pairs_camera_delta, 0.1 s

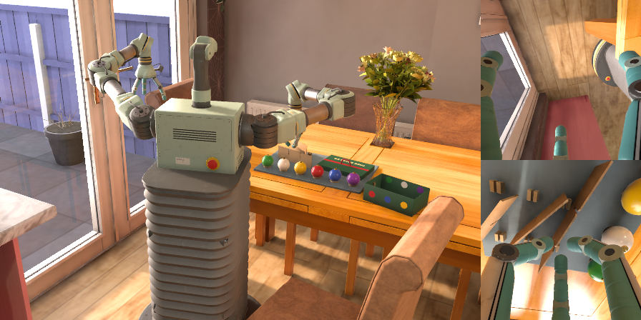R 231 -73 2137, -2 93 38, -71 25 -66, 19, tips 0 -19 147, 15 9 147, -14 8 147. L -426 -291 2209, -1 93 38, 98 8 -17, 142, tips 0 82 147, 71 -41 147, -71 -41 147. Base. Camera 1619, 1 -92 -38

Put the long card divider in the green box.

R: position x=+0 y=+0 z=+0 grip=-11 thumb thumb_x=+0 thumb_y=+2 thumb_z=-1 index index_x=-3 index_y=-2 index_z=-1 middle middle_x=+3 middle_y=-2 middle_z=-1 | base forward=+0 left=+0 turn_left=+0.0
